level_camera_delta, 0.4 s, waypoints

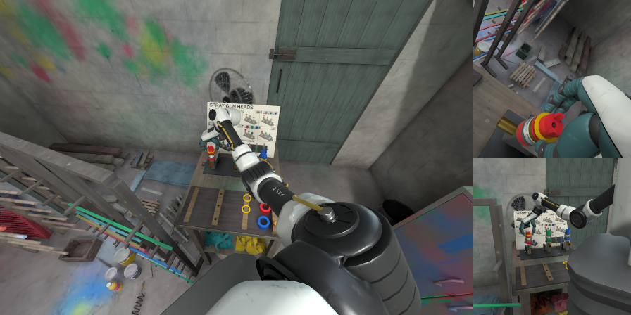R -131 566 613, 0 100 5, -99 -1 12, 35, tips 15 22 124, 24 72 125, 6 72 125, -10 41 60, -22 40 55. Base. Head -40 45. Camera 1538, 0 71 70, 100 0 0

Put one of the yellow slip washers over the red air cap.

R500500500500500500505t500497500i500503500m500503500r500500503l501500503 B500500500
